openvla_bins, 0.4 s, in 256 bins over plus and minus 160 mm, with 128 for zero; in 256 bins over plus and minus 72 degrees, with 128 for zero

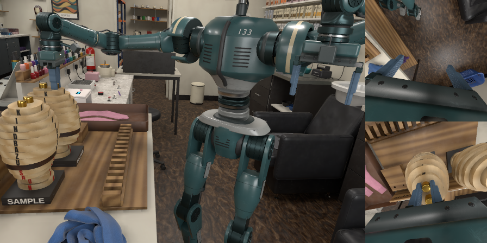R -446 -128 935, -6 94 34, 12 34 -93, 21. L 327 -65 634, -6 94 34, 82 24 -51, 110. Base. Camera 1324, 6 -94 -34

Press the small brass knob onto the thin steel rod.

133 106 123 128 128 128 97 128 128 128 128 128 128 255 128 128 128
